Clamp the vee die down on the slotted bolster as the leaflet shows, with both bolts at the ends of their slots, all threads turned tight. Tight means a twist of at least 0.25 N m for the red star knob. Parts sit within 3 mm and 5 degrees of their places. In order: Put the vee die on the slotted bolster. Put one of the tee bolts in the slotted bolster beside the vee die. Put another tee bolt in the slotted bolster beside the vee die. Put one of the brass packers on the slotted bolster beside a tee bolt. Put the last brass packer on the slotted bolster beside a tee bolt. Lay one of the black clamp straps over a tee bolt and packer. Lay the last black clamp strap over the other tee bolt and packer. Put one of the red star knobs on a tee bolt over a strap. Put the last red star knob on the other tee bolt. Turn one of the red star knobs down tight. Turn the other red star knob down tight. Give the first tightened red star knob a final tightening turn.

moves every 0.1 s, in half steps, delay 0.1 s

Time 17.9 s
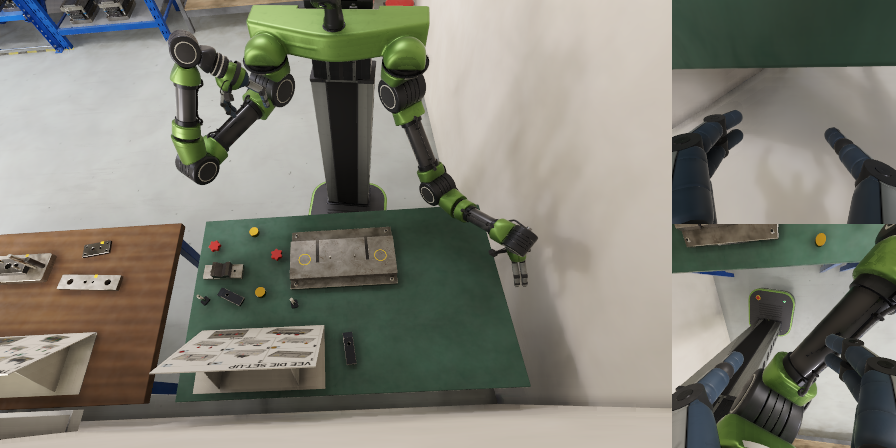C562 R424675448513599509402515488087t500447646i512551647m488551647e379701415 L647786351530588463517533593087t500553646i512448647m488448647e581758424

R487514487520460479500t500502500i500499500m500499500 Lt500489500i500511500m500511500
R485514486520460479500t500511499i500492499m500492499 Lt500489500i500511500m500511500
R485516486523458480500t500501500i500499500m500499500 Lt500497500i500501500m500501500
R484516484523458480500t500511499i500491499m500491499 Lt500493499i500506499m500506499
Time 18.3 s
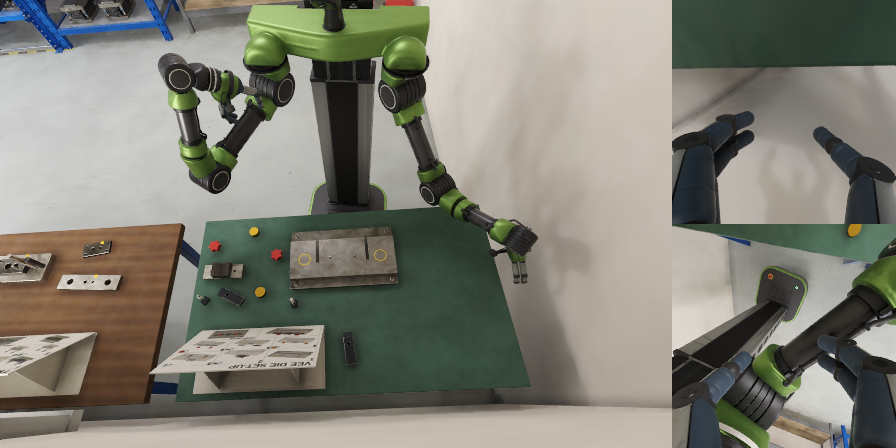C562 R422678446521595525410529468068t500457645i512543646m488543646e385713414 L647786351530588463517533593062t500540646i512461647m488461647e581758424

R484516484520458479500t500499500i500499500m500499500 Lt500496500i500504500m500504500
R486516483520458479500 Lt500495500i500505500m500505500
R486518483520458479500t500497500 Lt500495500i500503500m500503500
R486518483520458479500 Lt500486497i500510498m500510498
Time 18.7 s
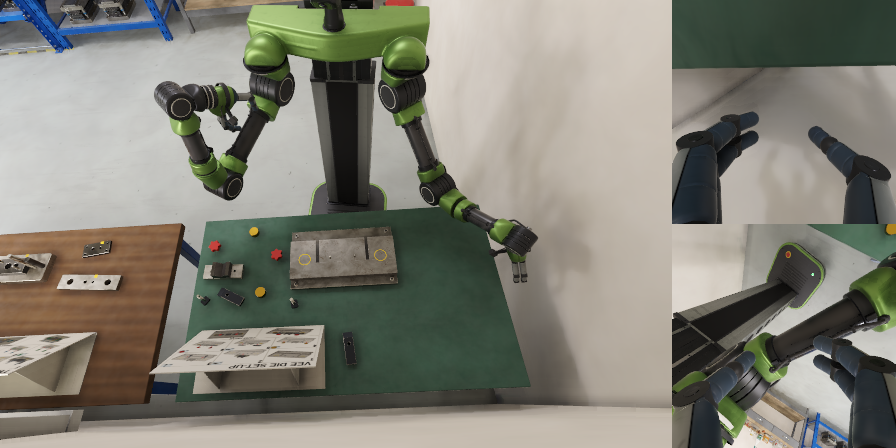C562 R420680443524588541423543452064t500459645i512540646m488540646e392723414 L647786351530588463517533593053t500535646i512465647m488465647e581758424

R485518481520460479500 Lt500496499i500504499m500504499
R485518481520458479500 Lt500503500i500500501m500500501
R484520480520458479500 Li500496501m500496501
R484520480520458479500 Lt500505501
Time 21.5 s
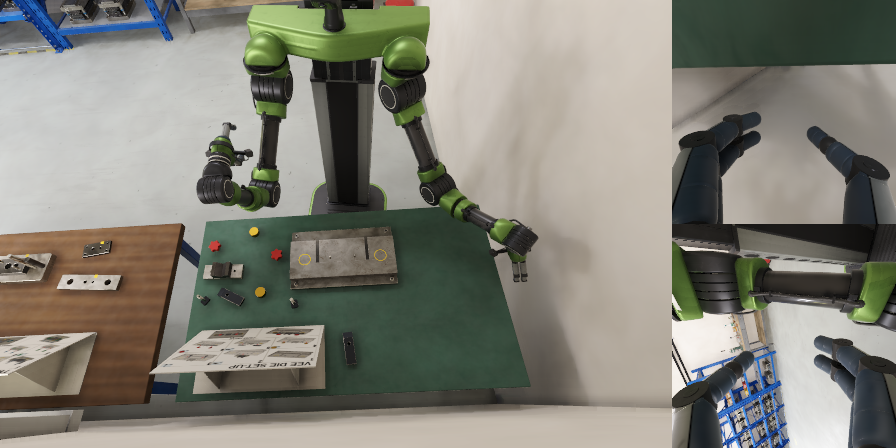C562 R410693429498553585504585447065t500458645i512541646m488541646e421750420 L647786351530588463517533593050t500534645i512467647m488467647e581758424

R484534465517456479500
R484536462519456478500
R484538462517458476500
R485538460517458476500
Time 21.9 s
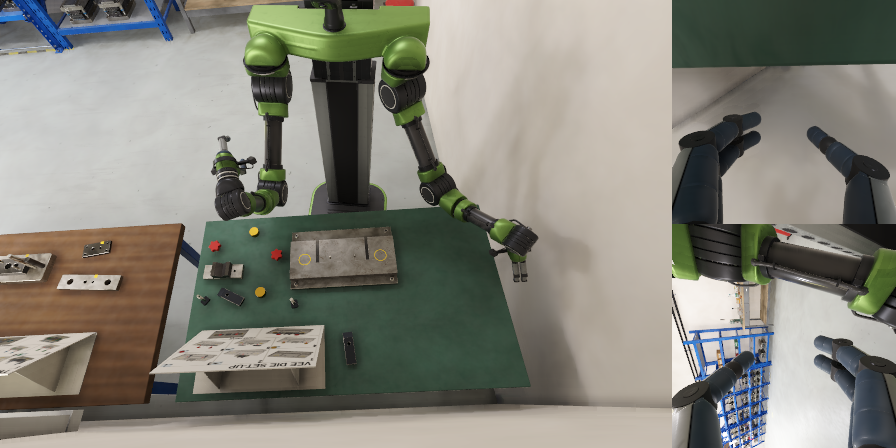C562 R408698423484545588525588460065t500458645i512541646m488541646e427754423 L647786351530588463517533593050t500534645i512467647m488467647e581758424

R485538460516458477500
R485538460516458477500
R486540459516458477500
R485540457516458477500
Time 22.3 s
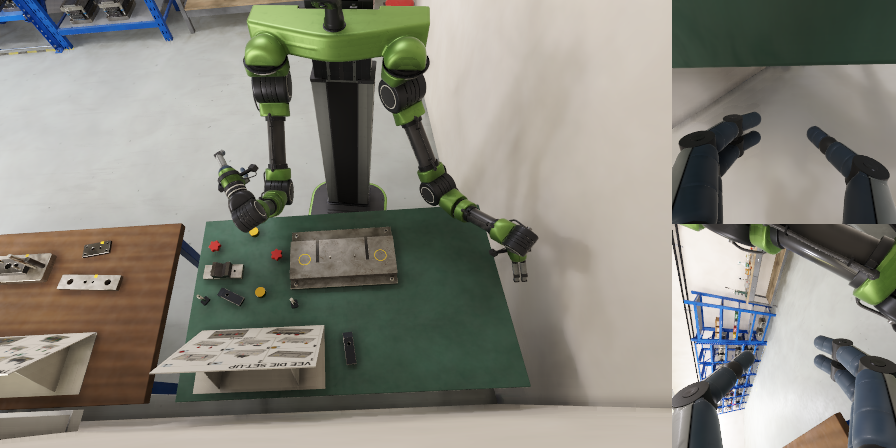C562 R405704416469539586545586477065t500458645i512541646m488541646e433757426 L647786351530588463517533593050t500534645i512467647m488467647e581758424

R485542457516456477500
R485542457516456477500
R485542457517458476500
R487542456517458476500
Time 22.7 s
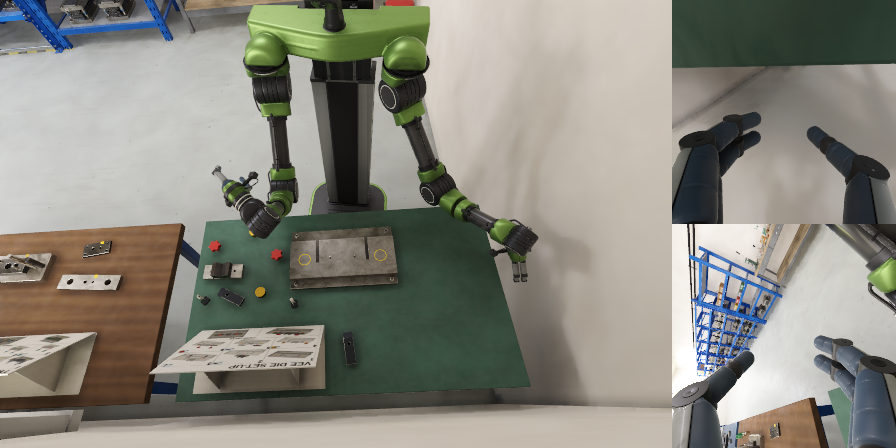C562 R403711408454536581559581497065t500458645i512541646m488541646e437760429 L647786351530588463517533593050t500534645i512467647m488467647e581758424

R486542454517458476500
R486542454516458477500
R486542454516458477500
R486542454516458477500
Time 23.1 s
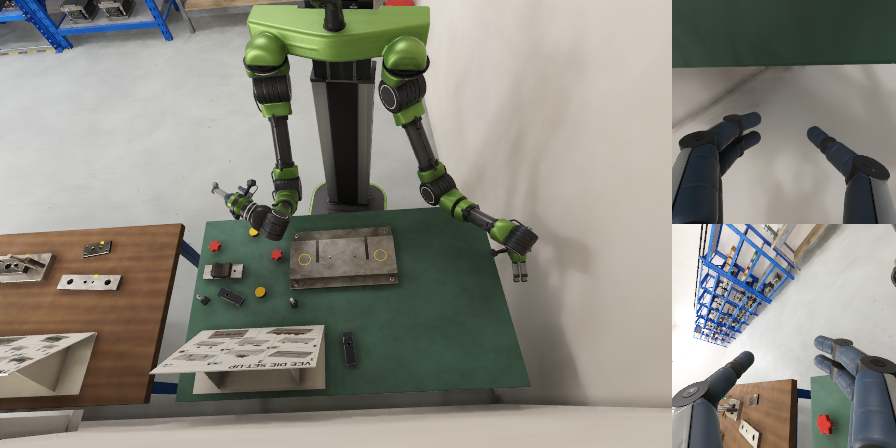C562 R400718400441535572567572520065t500458645i512541646m488541646e440763432 L647786351530588463517533593050t500534645i512467647m488467647e581758424

R486544454517456476500
R487544453515456475500
R487544453516458474500
R487544453516458477500
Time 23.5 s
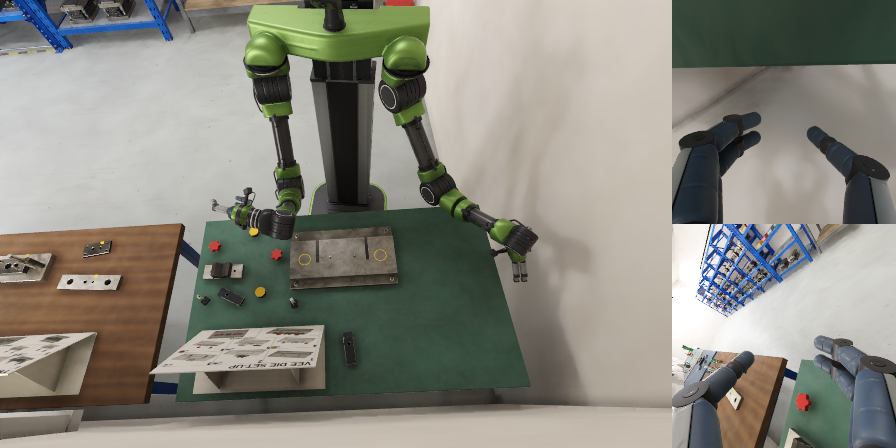C562 R398725392430537561568560542065t500458645i512541646m488541646e441765435 L647786351530588463517533593050t500534645i512467647m488467647e581758424

R486544451516458477500
R486544451516458477500
R486544451517458476500
R487544453517456476500
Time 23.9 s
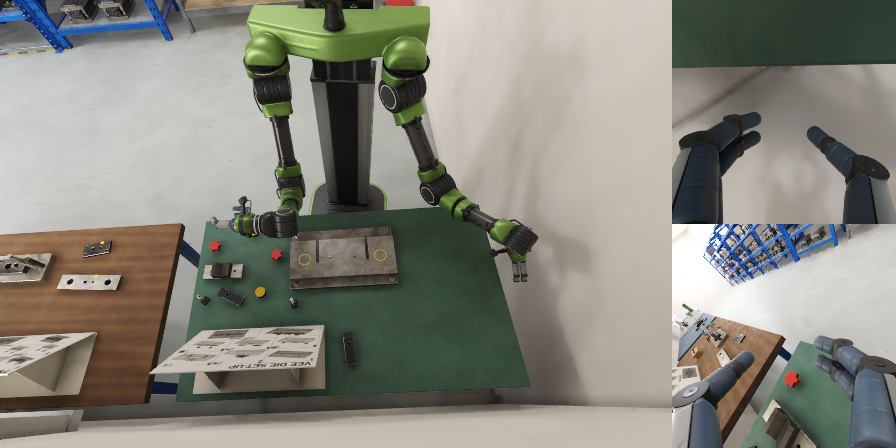C562 R396732383422542547563546563065t500458645i512541646m488541646e442767438 L647786351530588463517533593050t500534645i512467647m488467647e581758424

R487546453516456474500
R487546453515456475500
R487546453515458475500
R487546453516458477500
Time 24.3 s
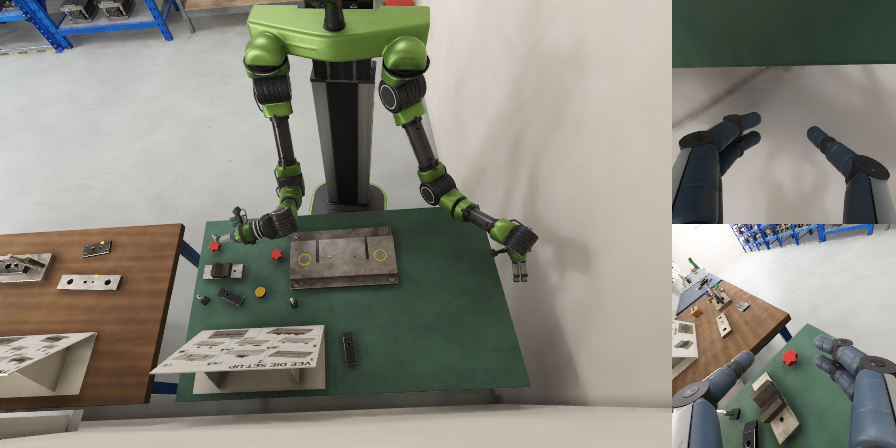C562 R394740375419549533551531580065t500458645i512541646m488541646e440769441 L647786351530588463517533593050t500534645i512467647m488467647e581758424

R487546453516458477500
R487548453516456477500
R486548454516456477500
R486550454516456477500
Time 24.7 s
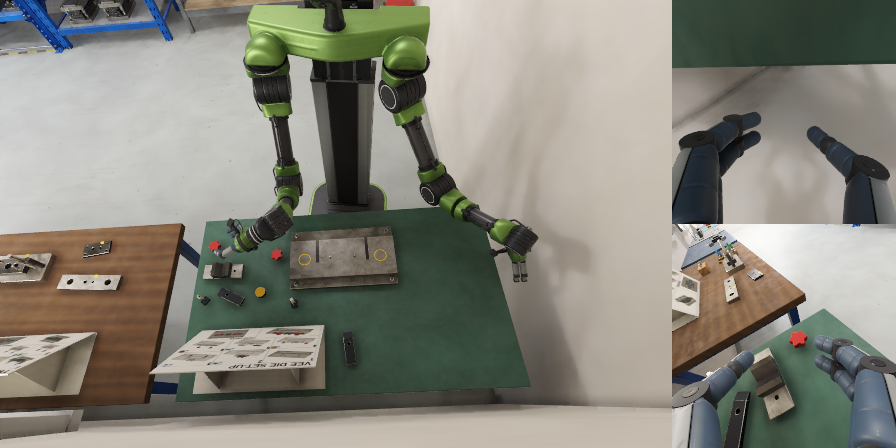C562 R392748366420557519534517593065t500458645i512541646m488541646e438770442 L647786351530588463517533593050t500534645i512467647m488467647e581758424

R486550454515458475500
R485552457515458475500
R485554460514460478500
R484554472510470483500
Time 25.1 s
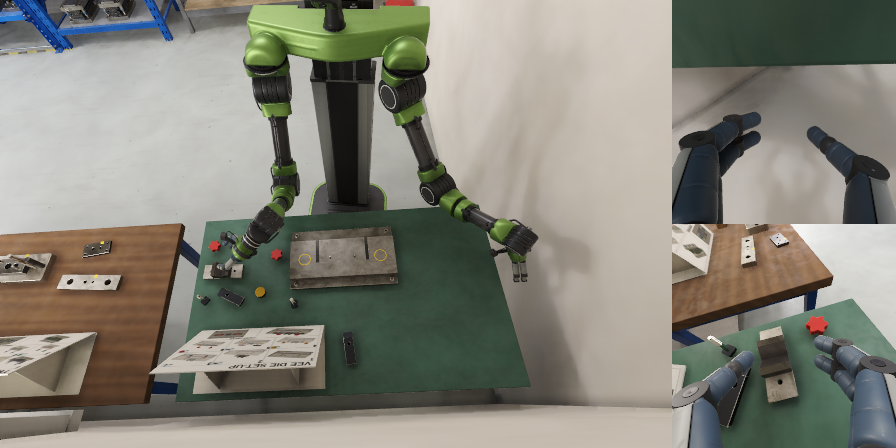C562 R390756358425565506512505599065t500458645i512541646m488541646e435771443 L647786351530588463517533593050t500534645i512467647m488467647e581758424

R480550485
R485534496
hold
R497506502
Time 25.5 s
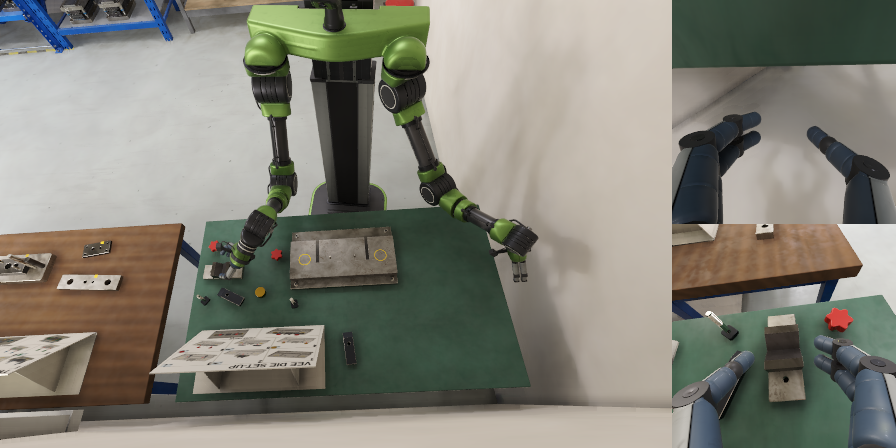C562 R388765354429570500500500600065t500458645i512541646m488541646e432771445 L647786351530588463517533593050t500534645i512467647m488467647e581758424

hold
hold
hold
hold
R489516502
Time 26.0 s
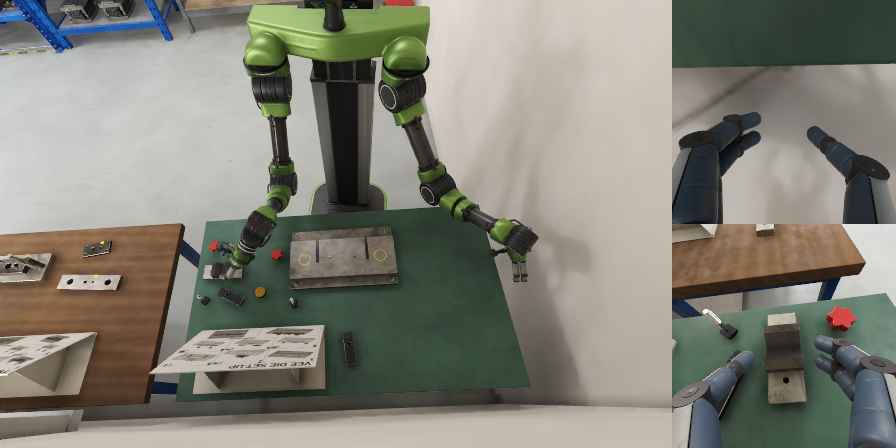C562 R388766354429571500499500600065t500458645i512541646m488541646e432772446 L647786351530588463517533593050t500534645i512467647m488467647e581758424

R481534501500498500500
R474552501
R472558502
R475554502
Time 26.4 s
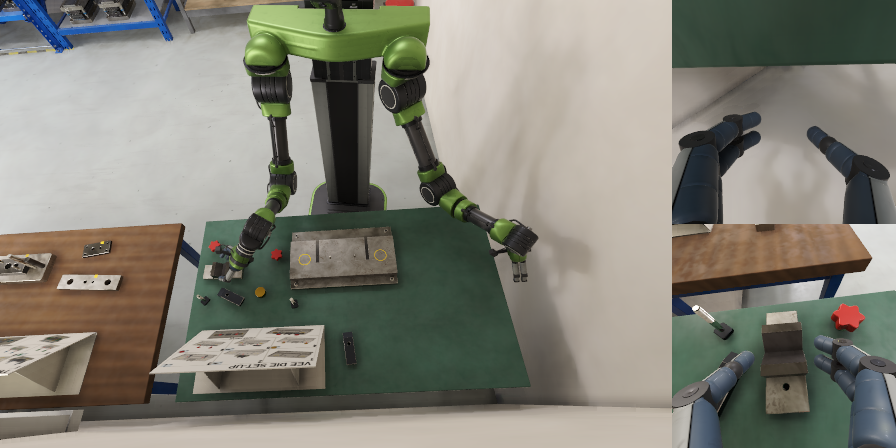C562 R385771354429571499499500600065t500458645i512541646m488541646e431773447 L647786351530588463517533593050t500534645i512467647m488467647e581758424

R481542501
R487526502
hold
hold
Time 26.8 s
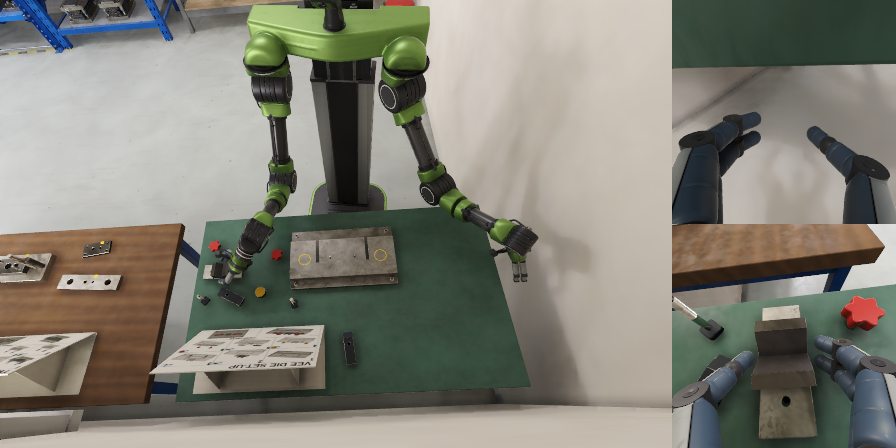C562 R382778354429571499499500600065t500458645i512541646m488541646e430774450 L647786352530588463517533593050t500534645i512467647m488467647e581758424

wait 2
Rt500504500i500496500m500496500
Rt500512500i500488500m500488500
R501500502t500512500i500488500m500488500
Rt500504500i500497500m500497500
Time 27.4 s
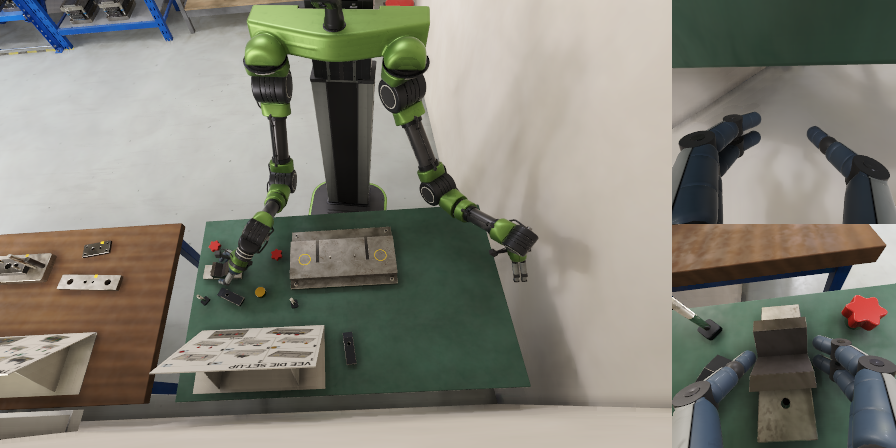C562 R382778354429571499499500600058t500462645i512537646m488537646e430774451 L647786351530588463517533593050t500534645i512467647m488467647e581758424

Rt500505499i500498500m500498500
Rt500514496i500491498m500492498
Rt500523493i500484496m500484496
Rt500523493i500484496m500484496
R499498503t500524493i500481496m500481496
hold
Rt500524493
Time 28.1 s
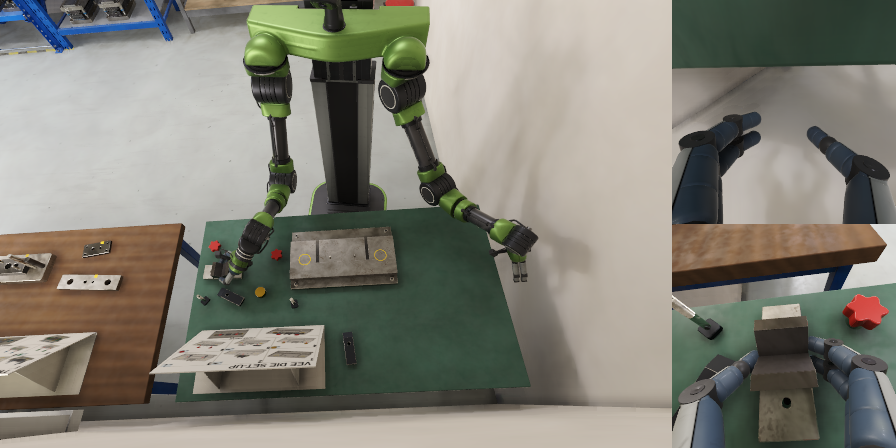C562 R382778354429571499499500600046t500468645i512531646m488531646e430774451 L647786351530588463517533593050t500534645i512467647m488467647e581758424

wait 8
R498494504
R498486504
R497476502
R498462504
R509440503
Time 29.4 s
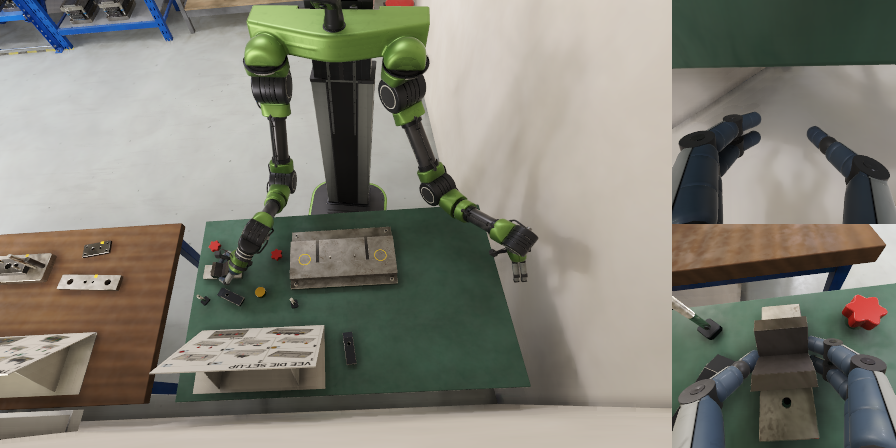C562 R382778354430571500499499600046t500468645i512531647m488531647e430774450 L647786351530588463517533593050t500534645i512467647m488467647e581758424

R531420503
R571410505
R604418507
R629436509
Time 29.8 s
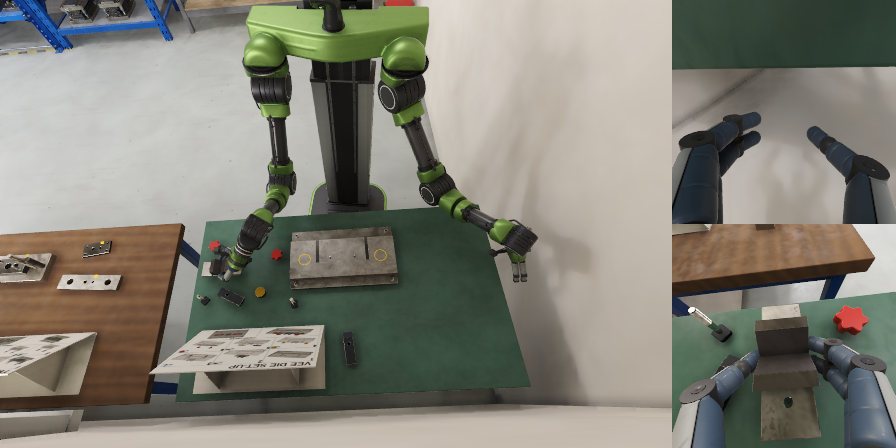C562 R385769354429571499499500600046t500469645i512532647m488532647e431773447 L646786351530588463517533593050t500534645i512467647m488467647e581758424

R639452509
R642462510
R642468512500500500500
R643472514
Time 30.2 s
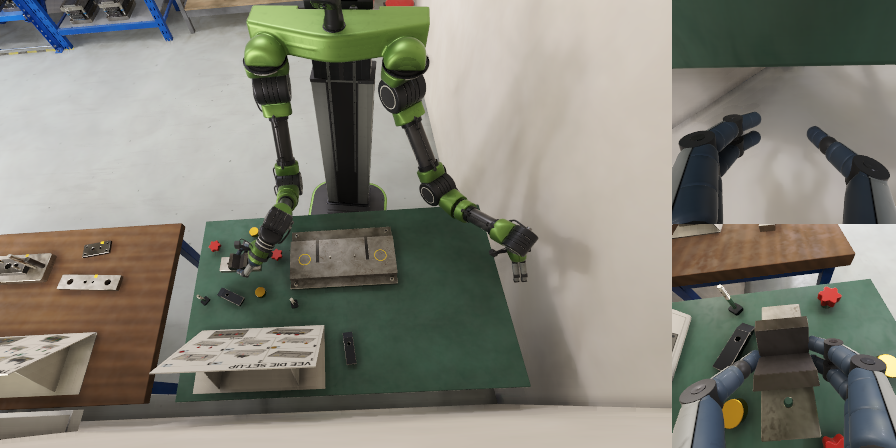C562 R407761355429571499498500600046t500469645i512532647m488532647e439771444 L647786351530588463517533593050t500534645i512467647m488467647e581758424

R644474516500498500500
R644474516
R644476516
R642478517
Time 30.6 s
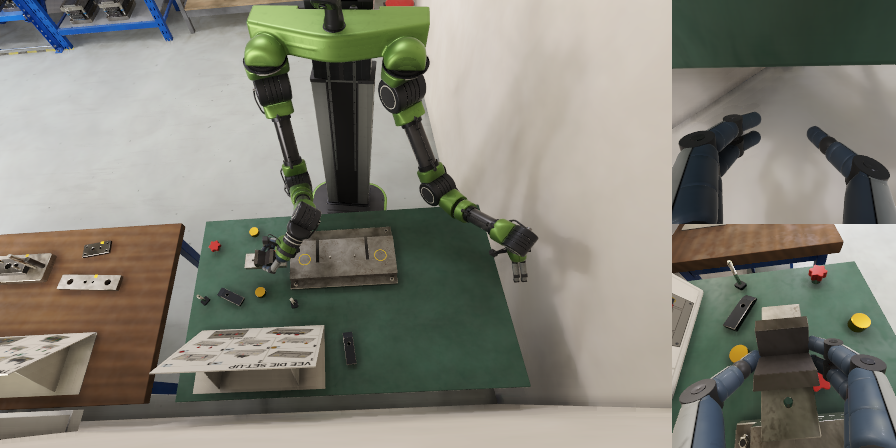C562 R429758357429571498498500600046t500469645i512532647m488532647e449769443 L647786351530588463517533593050t500534645i512467647m488467647e581758424

R642478517
R643478518500498500500
R643478518
R643480518
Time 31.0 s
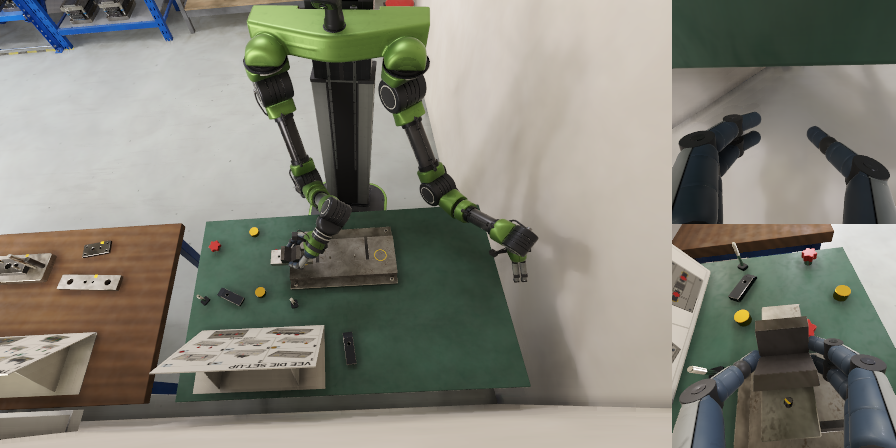C562 R452756359429571498497500600046t500469645i512532647m488532647e460766442 L647786351530588463517533593050t500534645i512467647m488467647e581758424

R642482520499498498500
R637484520
R630490520
R613502520500498500500
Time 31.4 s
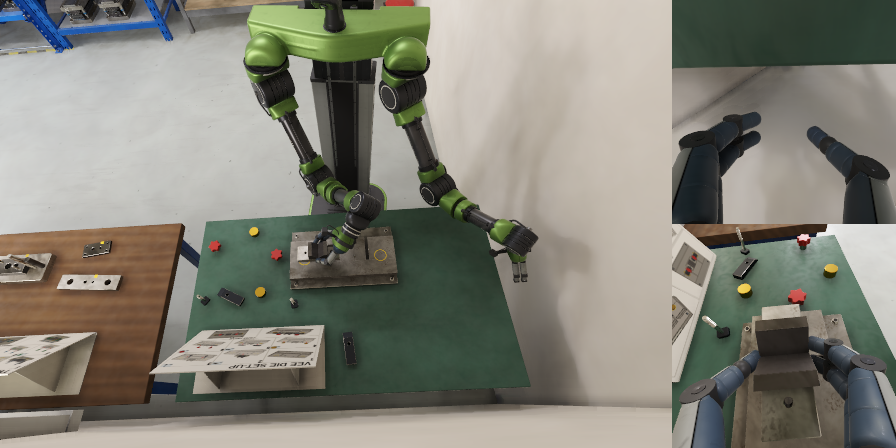C562 R475755361429571497496500600046t500469645i512532647m488532647e471761441 L647786351530588463517533593050t500534645i512467647m488467647e581758424

R591514516
R557524512
R526528506
R506520505
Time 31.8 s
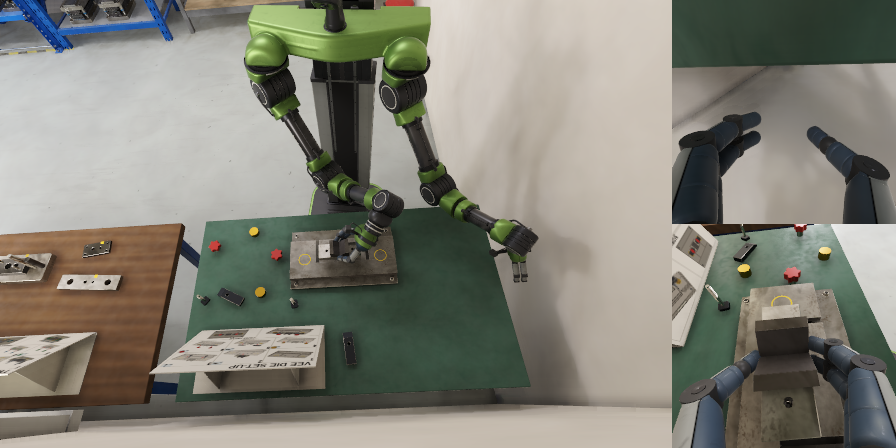C562 R492758364429571497495500600046t500469645i512532647m488532647e479757441 L647786351530588463517533593050t500534645i512467647m488467647e581758424

hold
R498498504
hold
hold
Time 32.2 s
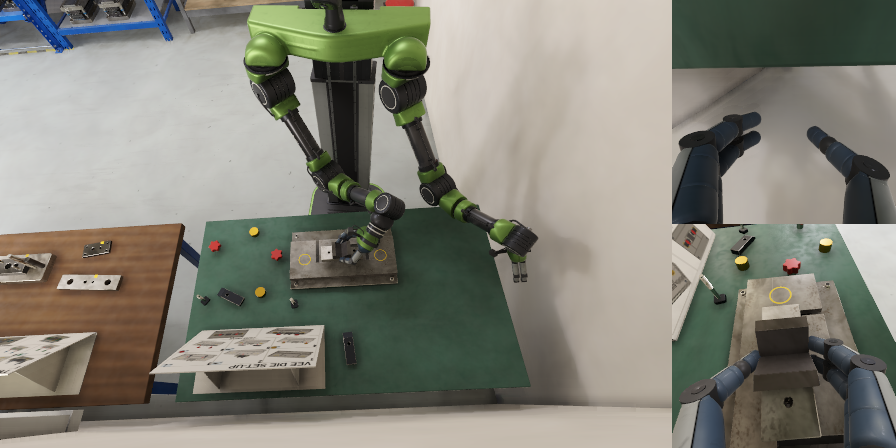C562 R492761364429571497495500600046t500469645i512532647m488532647e478758442 L647786351530588463517533593050t500534645i512467647m488467647e581758424

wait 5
R502488503
hold
R501486504
R501488504
hold
